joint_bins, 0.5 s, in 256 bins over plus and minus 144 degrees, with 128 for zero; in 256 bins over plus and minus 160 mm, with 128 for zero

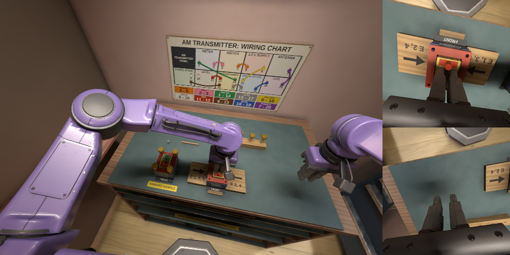R joints 153 90 36 131 -44 -119 87, 368 -339 202, 1 0 -100, 10 100 0, 17. L joints 107 1 65 91 -50 -78 99, 420 -79 102, 1 0 -100, 9 100 0, 11. Torso joints 763. Base. Head 5 48. Camera 126 8 663, 67 6 -74, 9 -100 0

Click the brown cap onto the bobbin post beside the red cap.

128 127 128 127 128 129 127 46 127 128 128 127 128 128 127 1 127 128 128 128 128 128
